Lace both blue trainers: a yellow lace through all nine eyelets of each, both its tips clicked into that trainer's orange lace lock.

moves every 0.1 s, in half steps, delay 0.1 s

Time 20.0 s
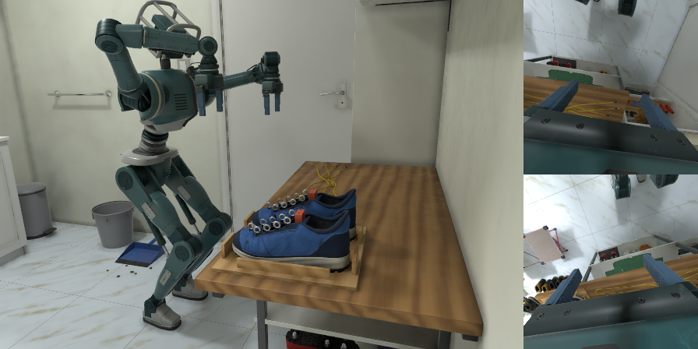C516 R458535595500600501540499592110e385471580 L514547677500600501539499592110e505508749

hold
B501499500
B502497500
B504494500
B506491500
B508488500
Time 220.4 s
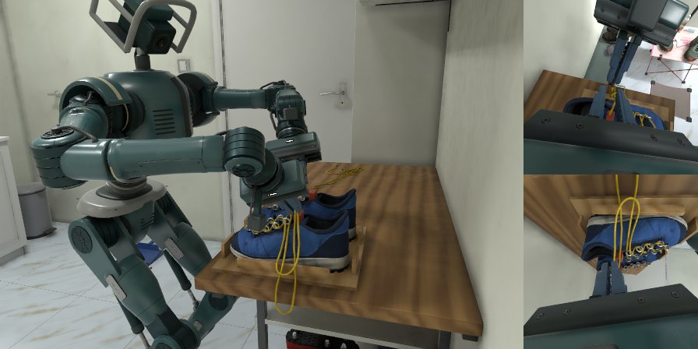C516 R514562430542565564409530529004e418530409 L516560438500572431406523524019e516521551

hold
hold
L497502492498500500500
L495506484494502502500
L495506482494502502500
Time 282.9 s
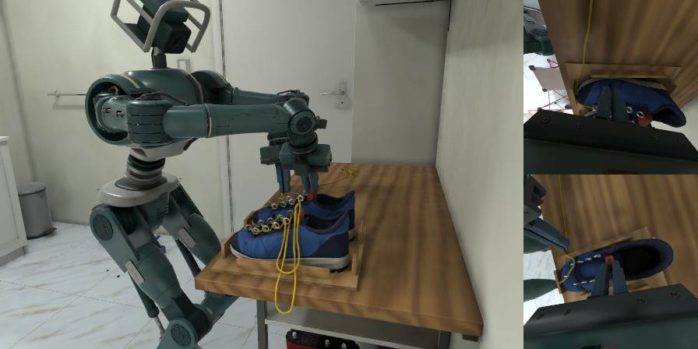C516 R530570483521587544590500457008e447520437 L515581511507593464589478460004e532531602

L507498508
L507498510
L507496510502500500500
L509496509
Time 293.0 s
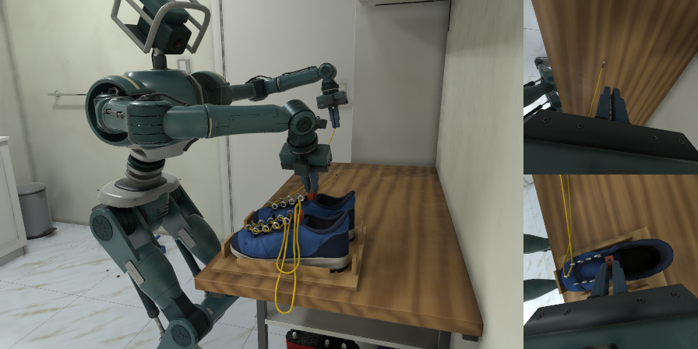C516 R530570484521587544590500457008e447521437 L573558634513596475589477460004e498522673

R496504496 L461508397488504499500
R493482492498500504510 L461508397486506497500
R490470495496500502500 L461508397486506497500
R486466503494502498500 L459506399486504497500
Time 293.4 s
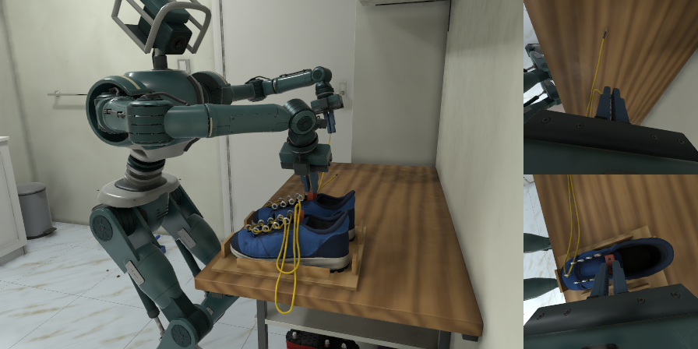C516 R529568483519588544590502457017e447519437 L564560611514593465586472459004e497522674

R475486514488504497500e492488499 L459508397486504499500e515496491
R466502524484506497500e483474493 L459506397486506499500
R460512531482508497500 L461506399486506497500
R460514531482508497500 L459510401486504497500
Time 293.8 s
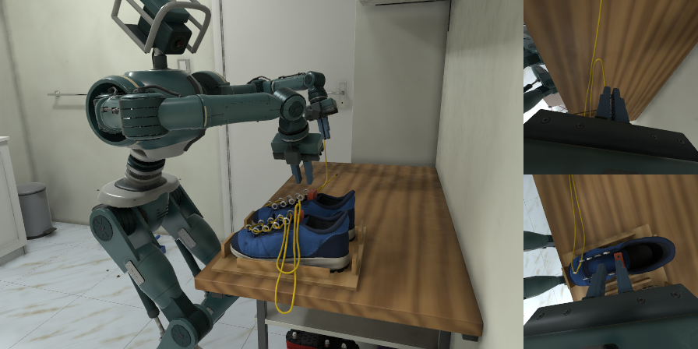C516 R524566486521591536589497455018e444516436 L556561592514589457585467459004e500522672

R460514533482508497500 L459510399486504497500e534502476
R460514533482508497500 L459512397486506499500e538502469
R468514530484506497500 L459512399484506497500e538506465
R478516528488504499500 L459514399484506497500e541506461
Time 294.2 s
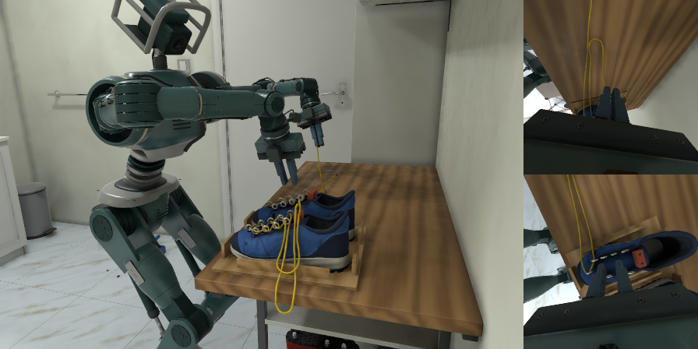C516 R516569492525594522586489450018e443511436 L547563571513584448583462460004e507523666

R492518523 L461516399484506497500e543510455
R501518520 L461516399484504497500
R503514512500500500500 L459516399486504497500
R502506504 L459516401486506497500
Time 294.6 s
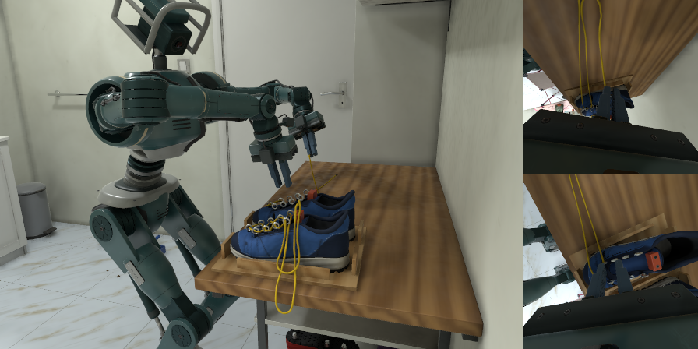C516 R514573498525595516585486449018e447511438 L537567547513577437581455462004e518527653

L459516401484506497500
L459516401484504497500
L461518401486504497500
L461518405486504497500
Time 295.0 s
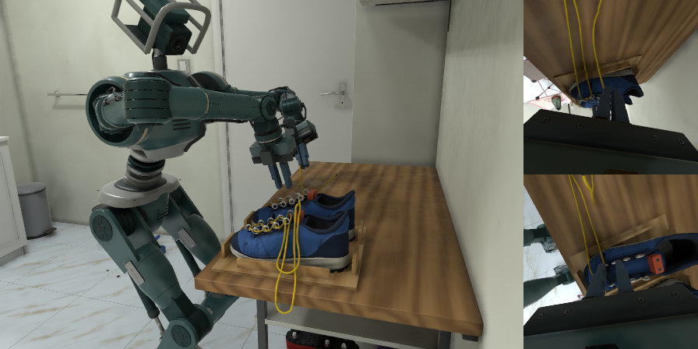C516 R514573498526595516585486449018e447511438 L529570528512570430578450463004e525531642

L466522418
L471524436496502500500
L481524453498500500500
L486518467
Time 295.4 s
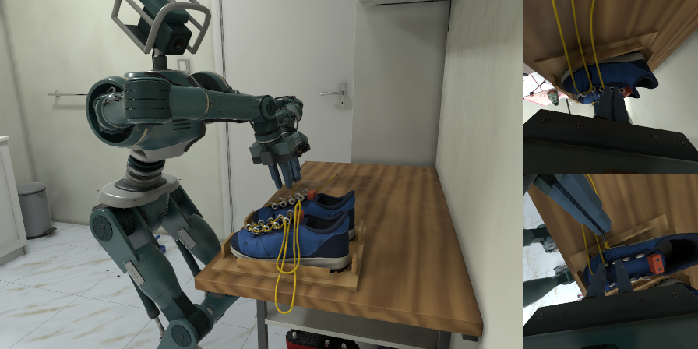C516 R514573498526595516585486449018e447511438 L522574511510565425577447465004e529539626

L493510482e503504480
hold
hold
hold
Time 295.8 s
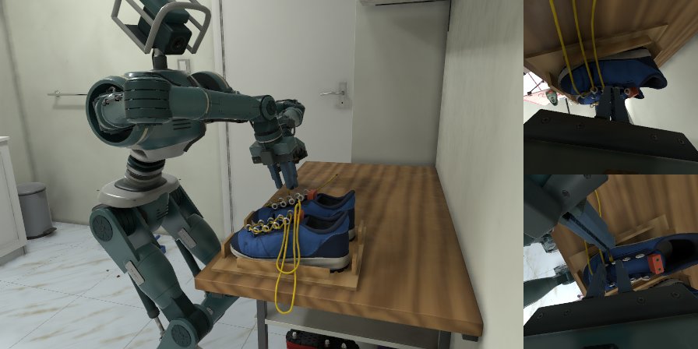C516 R514573498526595516585486449018e447511438 L520576506511565424577447465004e529541621

hold
L500500500
hold
L498500500
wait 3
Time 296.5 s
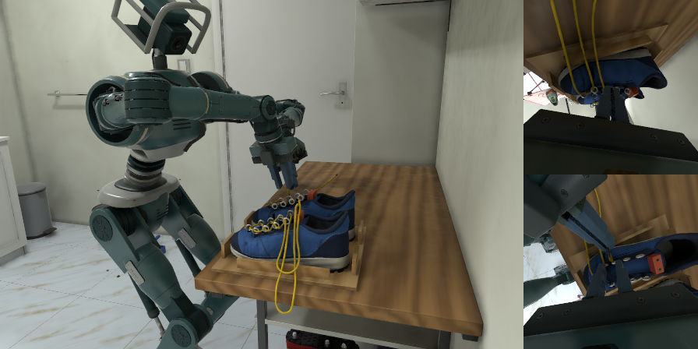C516 R514573498526595516585486449018e447511438 L520576507511565425577447465004e529541621

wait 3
R504502506502498500500
R511506511
R511506513502498500500
R509506511502498500500
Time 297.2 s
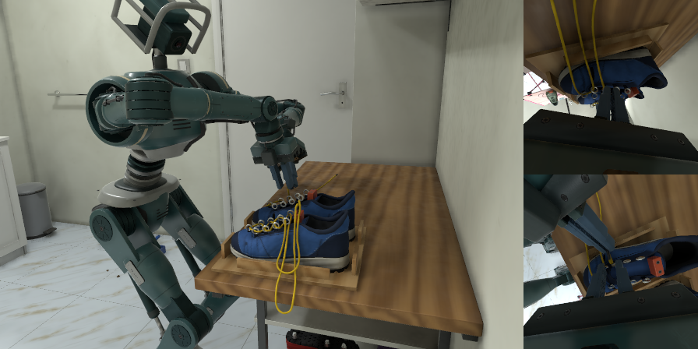C516 R515574499526595517585486450018e449511439 L520576506511565425577447465004e529541621

hold
hold
hold
R500500500500500498482
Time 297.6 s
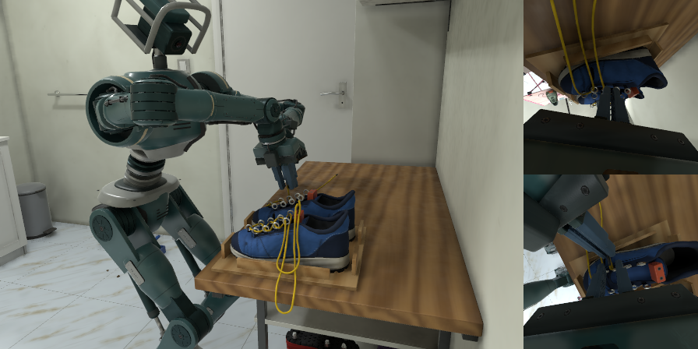C516 R516574500525595518586486450018e449512439 L520576506511565425577447465004e529541621

hold
R500500500
hold
hold
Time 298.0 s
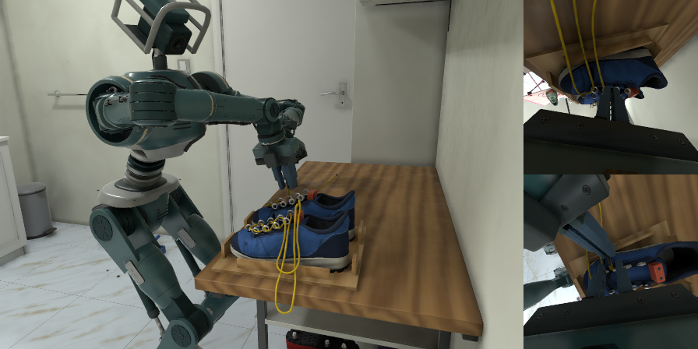C516 R516574500526595518586486450010e449512439 L520576506511565425577447465004e529541621

hold
hold
hold
hold
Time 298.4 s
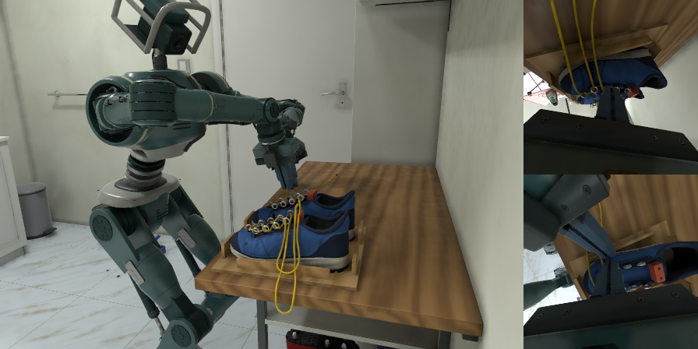C516 R516574501526595518586486450004e449512439 L520576506511565425577447465004e529541621

hold
hold
L500500500500500500510
L500500500500500500506
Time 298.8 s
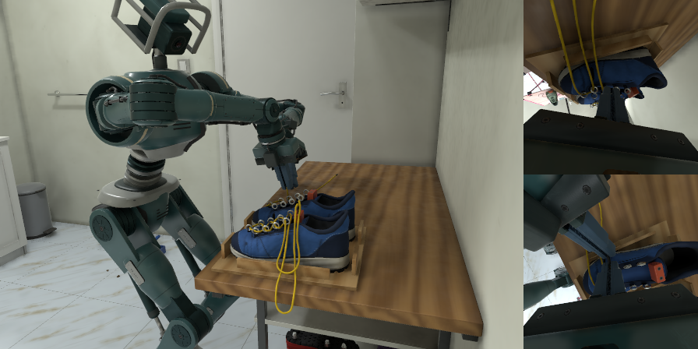C516 R516574501526595518586486450004e449512439 L520576506511565425577447465004e529541621

hold
hold
R498500496502498498500 L498498498502500500520
R491502485507496491500 L493496492510496501500
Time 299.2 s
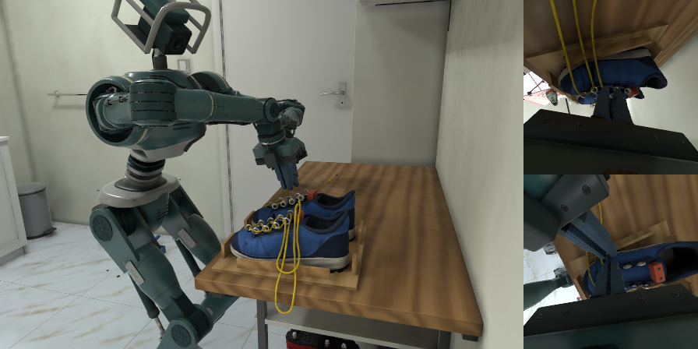C516 R516574500527595518586485451004e449512439 L520576506511565425577447465011e530541621

R482506469511492485500 L489494483520492503500
R475508456517488479500 L484494473530488504500
R470510448518486475500 L480492469534486504500
R468510446518486473500 L480492469534486504500
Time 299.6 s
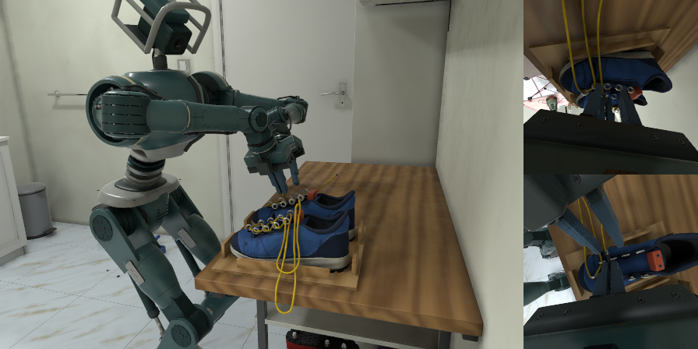C516 R511576492538587530587478455004e432518430 L517575502515578440581456462030e532535606

R470510450518486475500 L480492473532486504500
R477510458515490479500 L484494477526490502500
R483512463509494485500 L488502477518492501500
R492518469505496492500 L492516474510496501500
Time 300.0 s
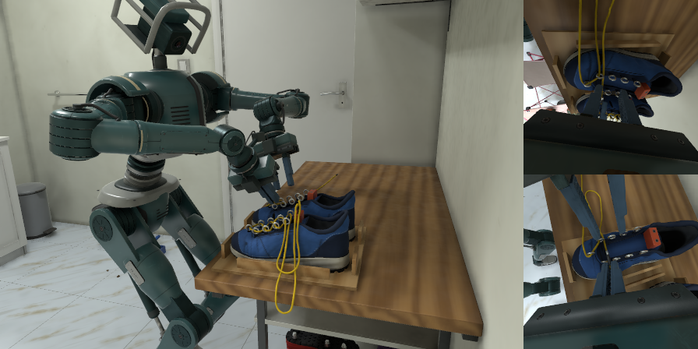C516 R506578483549577541585468459004e413524427 L513574496518588457585464461030e530529590

R500520472 L496526472
R513514481 L498524478
R520504493 L501514486
R514498499 L502506494
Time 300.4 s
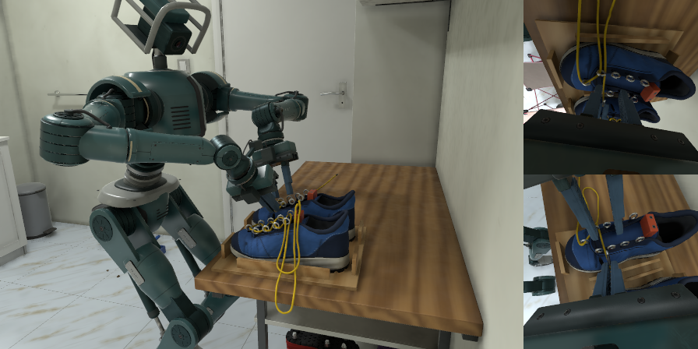C516 R507581478550575543585467459004e412525426 L513578492517589459585465461030e529531585

hold
hold
R500500500
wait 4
R506508500e510498501 L500500498500498500480
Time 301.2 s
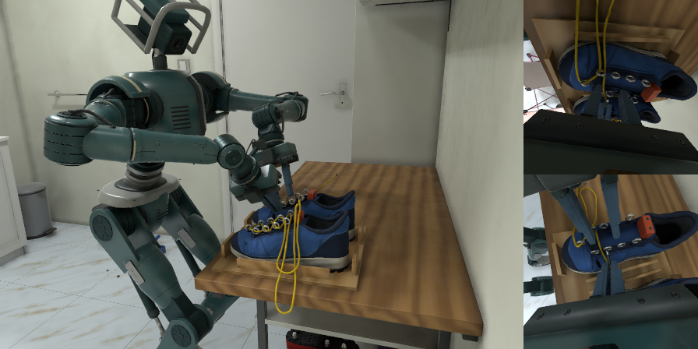C516 R508580478550576543585467459004e413525427 L513579492517589458585465461030e529532585

R510516501500498500500e514498501 L500500496
R508514501 L502506496
R504506504 L504512496
R505500510 L504516494
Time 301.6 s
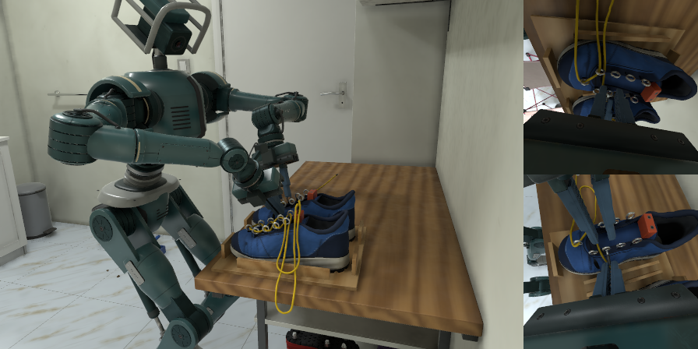C516 R510583478549576543585467460004e416525427 L513580491518589459585465461010e528532584

R505498514 L504516494
R507498516 L504512496
R507496518 L502506498
R505496514
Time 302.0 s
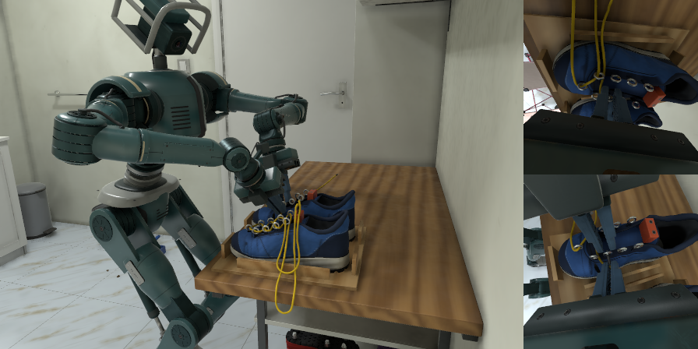C516 R511583481549576543585467460004e418525427 L514582490518589459585465461010e528533583

R503498508
R500500504 L500500500
hold
hold
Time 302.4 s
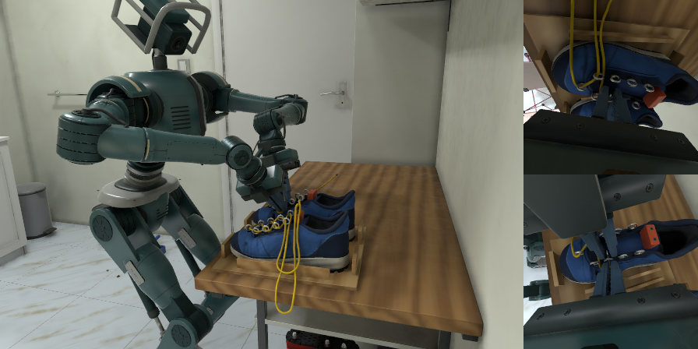C516 R512582483549576543585467460004e419525427 L514582490518589459585465461010e528534583

hold
L500500500500500500490
hold
hold
hold
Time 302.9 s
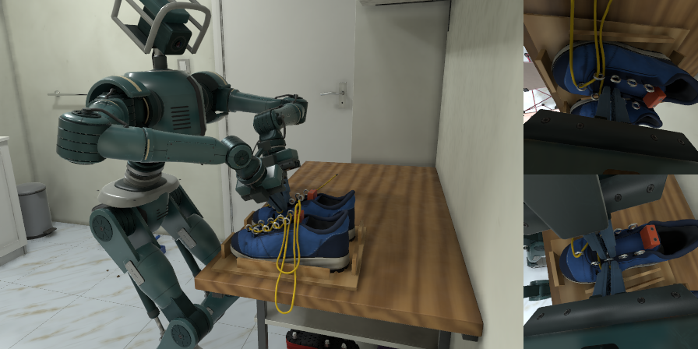C516 R512582483549576543585467460004e419525427 L514582490518589459585465461004e528534583

hold
hold
R500500500500500500510
R498502500500500500506 L500500502502498500500
R498502500502500500500 L502498506512496495500
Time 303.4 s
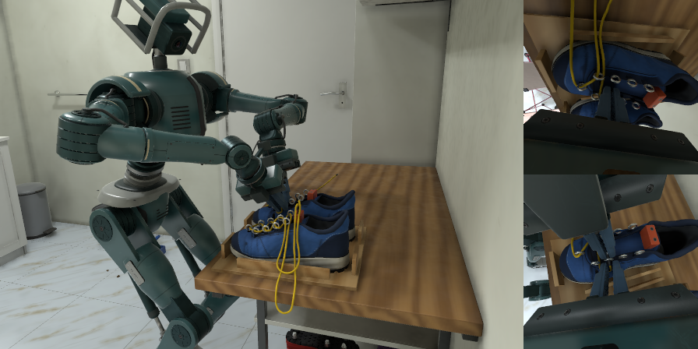C516 R512582483550576543585467460012e419525427 L514582490518589459585465461004e528534583

R498502500504498500500 L503494512521492490500
R498500500510496497500 L503490514527490488500
R498500500514494495500 L501488516529488488500
R498498500514494495500 L501486518527488488500
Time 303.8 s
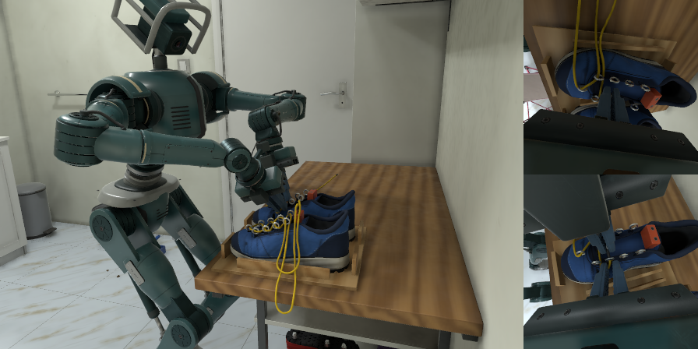C516 R511582483550572549586468460009e417527427 L515581493527593477585465461004e525528576

R498498498512496495500 L501486518523490490500e486470467
R498494498508498495500 L501484516514496493500
R496490500 L501484514504500498500
R494486500498500500500 L499488516492502505500
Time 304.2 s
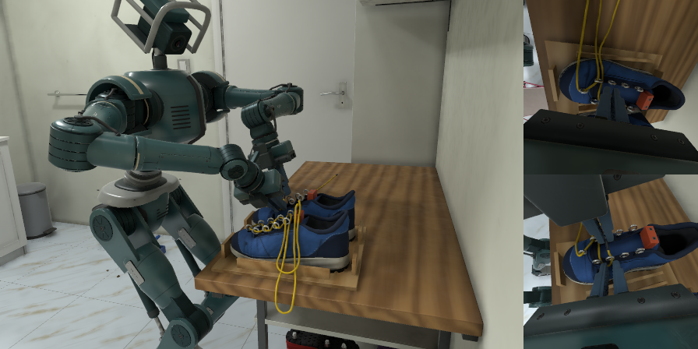C516 R510581483551567554586467460009e415528427 L515578496533594488585465461004e524524572

R494482498492502503509 L501486514484504507500
R494480500490504505500 L499482508488504505500
R494478502488506507500 L494482504494504502500
R496486502487506509500 L496490500488506501500
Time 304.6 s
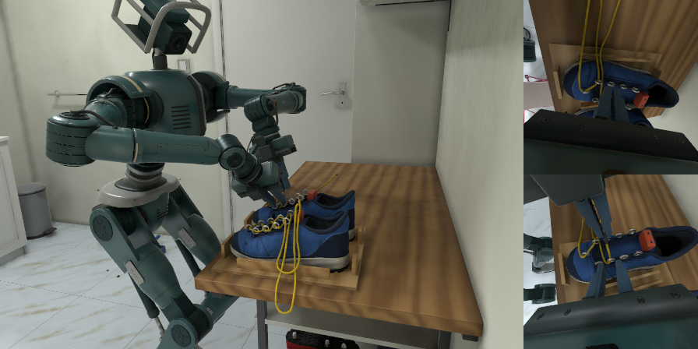C516 R509577483550571549586467460018e414526427 L515575498529594480585465462004e527524578

R500492506487508513500 L502500500478510502500
R505496510487510517500 L506506500472514504500
R505496512487510517500 L506506500468516504500
R505496512485510517500 L504506500468514502500
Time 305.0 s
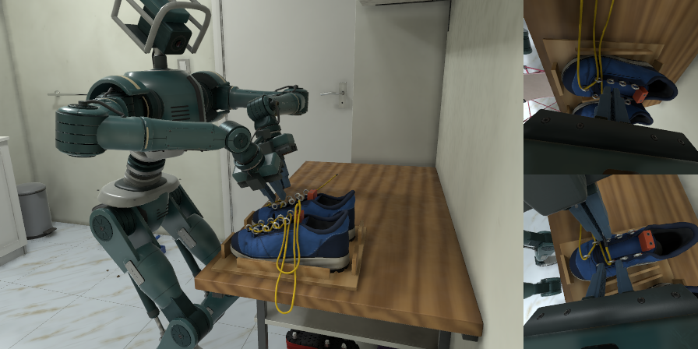C516 R509576484545580539586473457018e419522427 L515574498525590464583461461004e529526585

R503496512485510517500e547470513 L504506500468514502500
R503494512485510517500 L504506500468516502500
R503494512485510517500 L504504500468516502500
R503494512485510519500 L504504500468514502500e498534562
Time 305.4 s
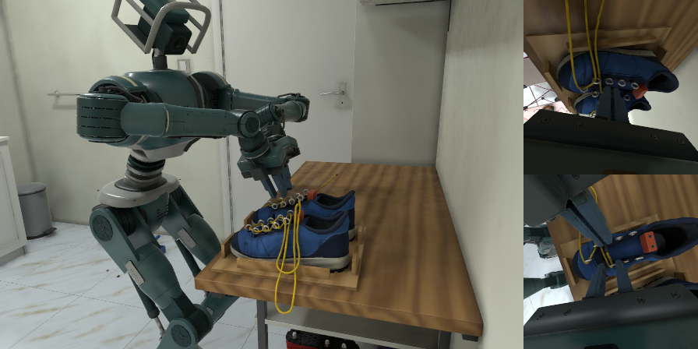C516 R510575487536589528586479454018e428516429 L515576498518579441580453462004e531534599

R503496510485510517500 L502504500468514504500
R503496508489508513500 L502504502474512504500
R501498508493506511500 L502502502480510501500
R500498504
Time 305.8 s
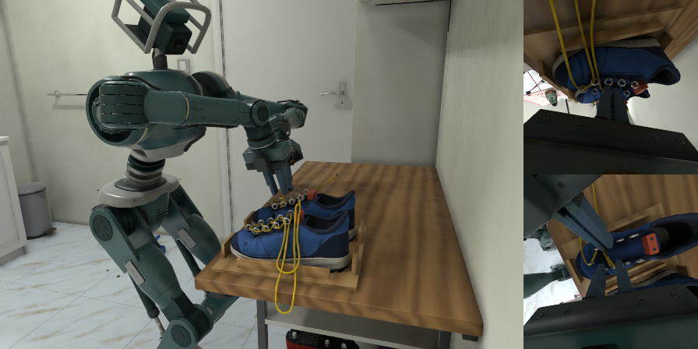C516 R510574489526595517585485450018e438511434 L516576498510564424577447465004e530541612

R500498500498500502500
hold
R500500500
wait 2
R500502502
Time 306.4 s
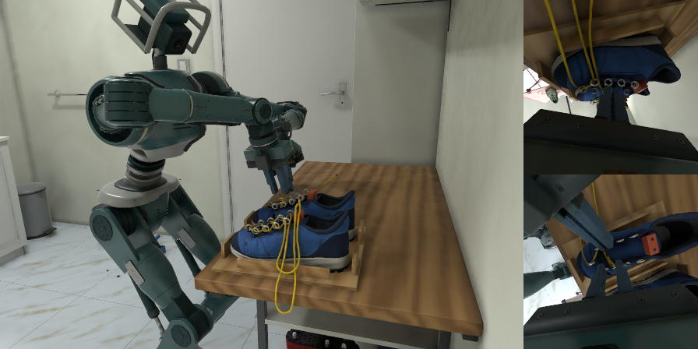C516 R510574489526595516585486450018e439511434 L516577498509564423577447465004e530542612

hold
hold
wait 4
R505500508
R509502515
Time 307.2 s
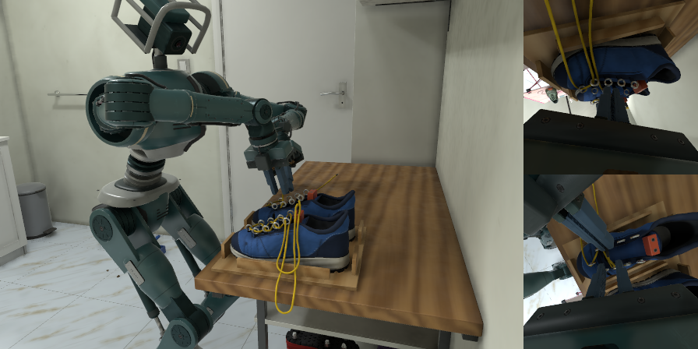C516 R511574490526595516585486450018e440511434 L516577498509564423577447465004e530542612

R509502515502500500500
R507502512
R502500506
hold
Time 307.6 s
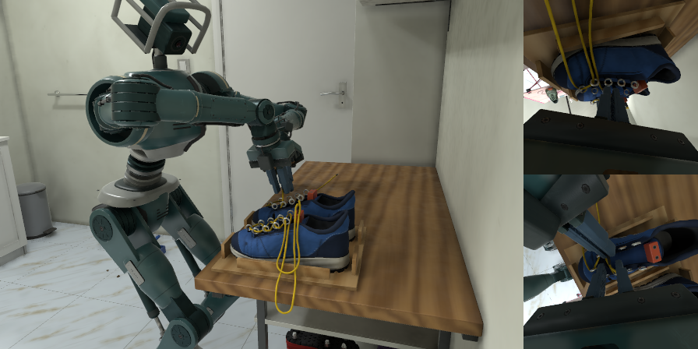C516 R512574492525595517585486450018e442511435 L516577498509564423577447465004e530542612

hold
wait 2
R502500500500500500482
hold
hold
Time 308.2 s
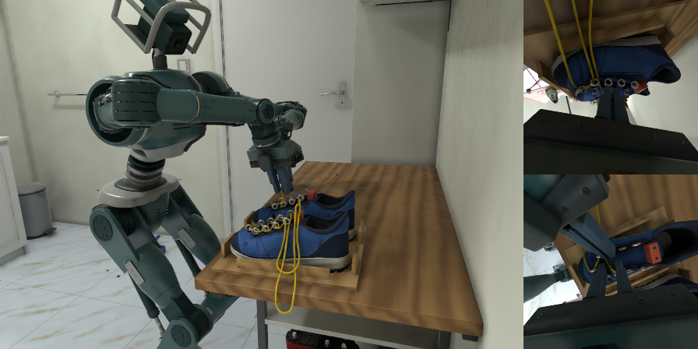C516 R512574492526595517585486450008e442511435 L516577498509564423577447465004e530542612

hold
hold
hold
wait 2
L500500500498500500510
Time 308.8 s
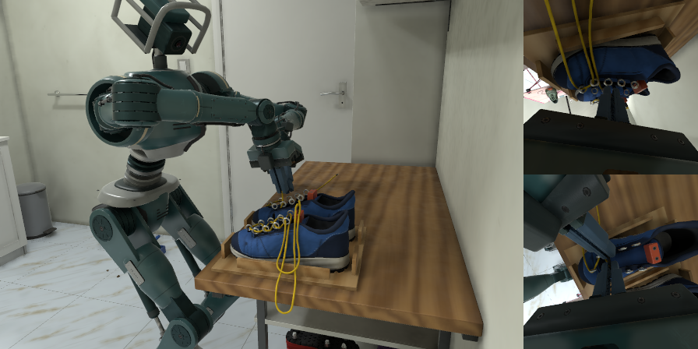C516 R512574492526595517585486450004e442511435 L516577498509564423577447465004e530542612

L500500500498500500506
L500500500500500500500
hold
R502498498498500496500 L504500502502500502521
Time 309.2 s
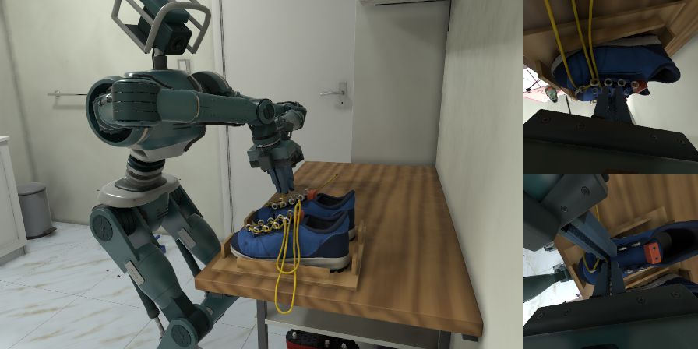C516 R512574492526595517585486450004e442511435 L516577498509563423577447465010e530542613

R507496491493496490500 L512498505505500508500
R511494485491492485500 L521496507507498514500
R515494481486490479500 L525496508509498515500
R515494481486490479500 L525496508509498515500
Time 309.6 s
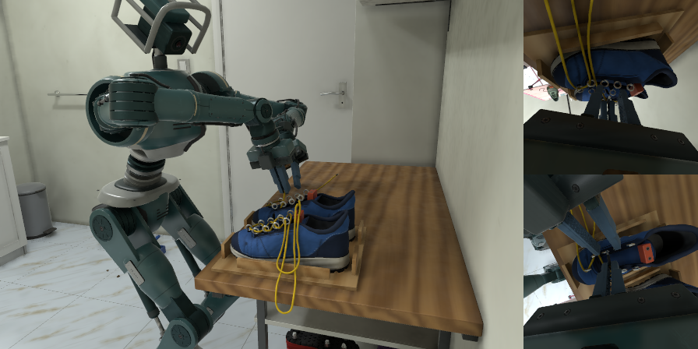C516 R514573490535593512585474455004e440511434 L520576499505567426581455464031e531539613

R513496487489492483500 L521498507509500513500
R511502489493496490500 L514504501507500510500
R510512493498498494500 L508512493
R508514495 L503516492e501498492
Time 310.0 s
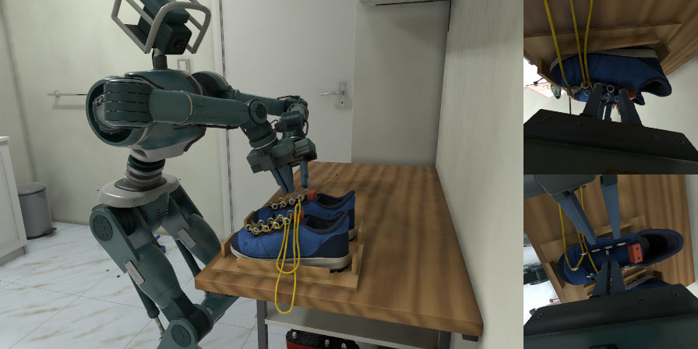C516 R517574487542590508584464460004e439512434 L523577499500571429584462462031e531537613

L502510496e502496496
hold
hold
hold
hold
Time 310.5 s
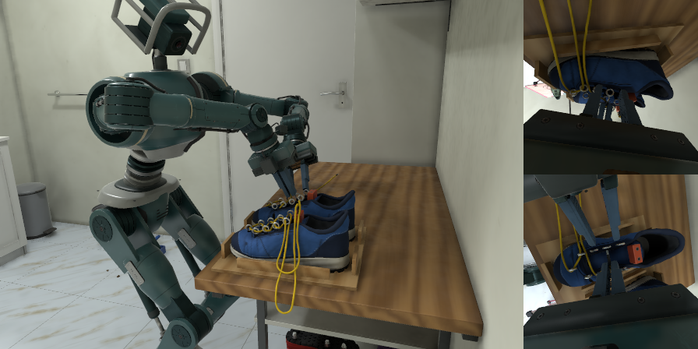C516 R517575487543590508584464460004e439513434 L523578499500571429584462462031e531537612

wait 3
R502510500e506498504 L502500498500500500480
R506518500500500502500 L502500494
R506518502 L502506494
R506510504 L504510496
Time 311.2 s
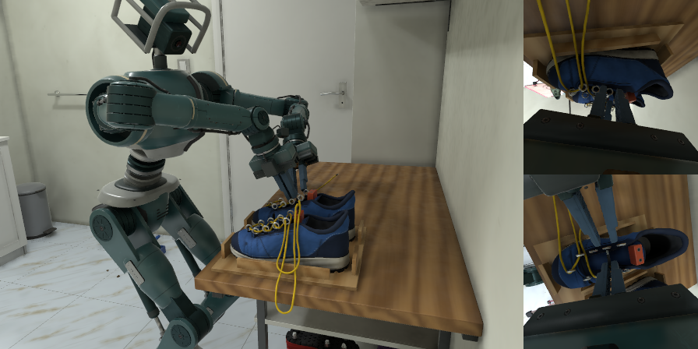C516 R518578487542591508585465460004e441513434 L523578498500571429584462462010e531537611

R507504510 L504512496
R507502514 L504514494
R507504516 L502512496
R507504516 L502506498
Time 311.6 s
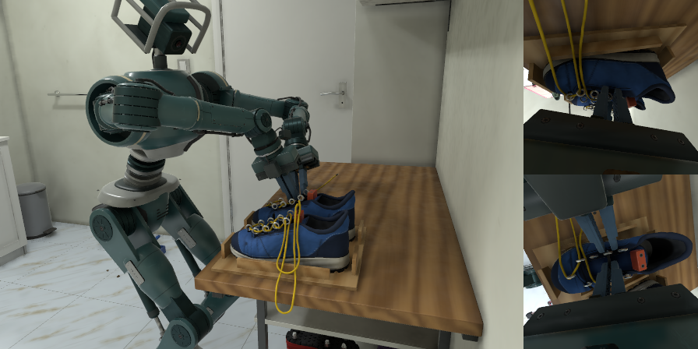C516 R519578489542591508585465460004e442513435 L524581497500571429584462462011e531538610

R507502514
R505500508
hold
hold
